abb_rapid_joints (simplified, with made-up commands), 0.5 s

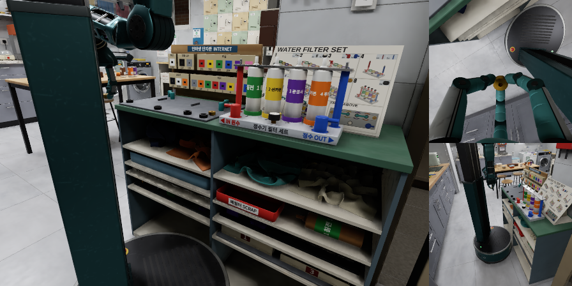R joints -125 0 107 -35 -86 -122, -59 305 850, 0 1 -100, -45 -89 -1, 20, tips 0 -19 151, 16 9 153, -16 9 151. Torso joints 745. Base. Camera -57 -603 983, 39 85 -35, 91 -41 2
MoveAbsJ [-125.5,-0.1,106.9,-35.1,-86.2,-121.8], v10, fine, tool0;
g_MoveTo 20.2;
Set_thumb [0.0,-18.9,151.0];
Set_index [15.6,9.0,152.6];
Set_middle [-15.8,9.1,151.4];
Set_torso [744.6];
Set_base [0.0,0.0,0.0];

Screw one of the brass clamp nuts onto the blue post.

MoveAbsJ [-129.6,-1.5,109.1,-35.8,-89.0,-119.7], v50, fine, tool0;
g_MoveTo 5.2;
Set_thumb [0.0,1.6,140.4];
Set_index [-13.5,-8.0,131.7];
Set_middle [11.9,-5.7,132.7];
Set_base [0.1,0.0,0.0];
